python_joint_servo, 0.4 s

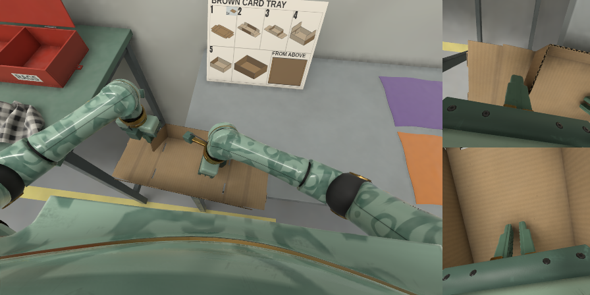R joints 39 5 -74 87 65 -86 11, 337 97 797, 0 34 -94, 100 -7 -2, 13. L joints 26 44 -39 105 84 -112 68, 400 285 836, 1 0 -100, -12 -99 0, 0. Torso joints 383. Base. Head 7 63. Camera 112 7 1400, 45 5 -89, 12 -99 0
right.servo_j([0.681, 0.096, -1.296, 1.515, 1.142, -1.507, 0.187])
right.gripper.move(0.013)
left.servo_j([0.457, 0.777, -0.685, 1.829, 1.458, -1.950, 1.183])
left.gripper.move(0.000)
torso.move(0.383)
base.move(0.000, 0.000, 0.000)
head.move(0.120, 1.099)

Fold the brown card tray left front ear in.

right.servo_j([0.673, 0.089, -1.300, 1.479, 1.130, -1.486, 0.168])
left.servo_j([0.332, 0.954, -0.632, 2.014, 1.498, -1.886, 1.207])
